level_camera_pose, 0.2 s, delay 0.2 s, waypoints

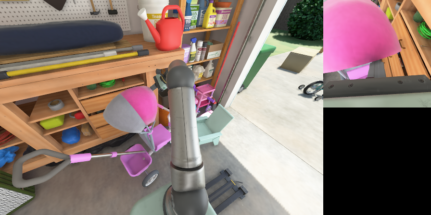R -86 476 683, -78 62 -7, -33 -32 89, 0. Camera 1507, 0 68 73, 100 0 0
R479619421422562493467468589000

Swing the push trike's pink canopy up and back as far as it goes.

R478618420422562493468469590000
